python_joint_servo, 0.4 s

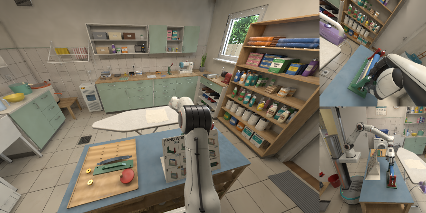R joints 11 36 81 -63 76 82, 686 -255 163, 2 0 -100, -9 -100 0, 19, tips 22 46 177, 34 86 179, 9 86 178, -15 61 80, -31 59 72. Torso joints 587. Base. Camera 30 137 816, 83 -18 -53, -21 -98 0
arm.servo_j([0.195, 0.632, 1.418, -1.091, 1.319, 1.435])
arm.gripper.move(0.019)
arm.move_thumb(0.022, 0.046, 0.177)
arm.move_index(0.034, 0.086, 0.179)
arm.move_middle(0.009, 0.086, 0.178)
arm.move_ring(-0.015, 0.061, 0.080)
arm.move_little(-0.031, 0.059, 0.072)
torso.move(0.587)
base.move(0.000, 0.000, 0.000)

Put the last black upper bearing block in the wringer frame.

arm.servo_j([0.195, 0.634, 1.420, -1.091, 1.314, 1.443])
arm.gripper.move(0.005)
arm.move_thumb(0.022, 0.047, 0.176)
arm.move_index(0.034, 0.085, 0.178)
arm.move_middle(0.009, 0.086, 0.177)
arm.move_ring(-0.014, 0.060, 0.079)
arm.move_little(-0.030, 0.059, 0.072)
